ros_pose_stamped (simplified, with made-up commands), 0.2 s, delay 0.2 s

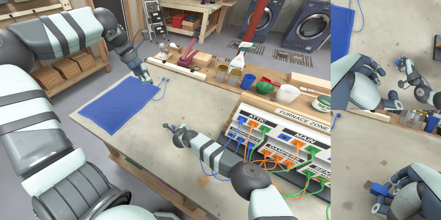R 531 240 17, 14 55 -83, 97 -23 1, 5, tips 15 26 90, 15 49 92, 5 38 53, -8 36 48. L 461 329 348, -19 -80 -57, -58 -37 72, 19, tips 14 -17 90, 14 -62 91, 5 -36 63, -9 -34 55. Base. Head 33 48. Camera 121 47 679, 56 37 -74, 55 -84 0
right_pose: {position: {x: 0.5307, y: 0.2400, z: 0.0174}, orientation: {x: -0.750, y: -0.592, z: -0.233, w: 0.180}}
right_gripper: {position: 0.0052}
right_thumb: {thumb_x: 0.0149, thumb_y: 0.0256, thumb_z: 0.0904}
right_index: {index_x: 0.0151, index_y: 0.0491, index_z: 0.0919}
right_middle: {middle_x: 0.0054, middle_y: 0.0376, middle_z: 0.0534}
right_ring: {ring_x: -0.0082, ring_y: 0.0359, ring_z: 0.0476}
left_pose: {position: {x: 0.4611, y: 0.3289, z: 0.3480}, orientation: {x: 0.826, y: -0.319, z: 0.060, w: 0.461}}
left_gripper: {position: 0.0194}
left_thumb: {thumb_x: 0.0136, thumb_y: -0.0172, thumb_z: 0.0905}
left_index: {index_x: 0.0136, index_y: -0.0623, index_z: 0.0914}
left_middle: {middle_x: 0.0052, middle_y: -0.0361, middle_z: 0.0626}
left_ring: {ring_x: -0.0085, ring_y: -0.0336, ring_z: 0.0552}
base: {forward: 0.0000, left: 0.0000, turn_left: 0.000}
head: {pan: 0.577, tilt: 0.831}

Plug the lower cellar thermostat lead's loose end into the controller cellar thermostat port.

right_pose: {position: {x: 0.5301, y: 0.2401, z: 0.0275}, orientation: {x: -0.748, y: -0.595, z: -0.231, w: 0.181}}
right_gripper: {position: 0.0000}
right_thumb: {thumb_x: 0.0150, thumb_y: 0.0307, thumb_z: 0.0885}
right_index: {index_x: 0.0159, index_y: 0.0439, index_z: 0.0891}
right_middle: {middle_x: 0.0054, middle_y: 0.0372, middle_z: 0.0537}
left_pose: {position: {x: 0.4611, y: 0.3291, z: 0.3480}, orientation: {x: 0.826, y: -0.319, z: 0.060, w: 0.461}}
left_thumb: {thumb_x: 0.0131, thumb_y: -0.0168, thumb_z: 0.0906}
left_index: {index_x: 0.0132, index_y: -0.0623, index_z: 0.0913}
left_middle: {middle_x: 0.0052, middle_y: -0.0361, middle_z: 0.0623}
left_ring: {ring_x: -0.0085, ring_y: -0.0336, ring_z: 0.0553}
head: {pan: 0.575, tilt: 0.831}
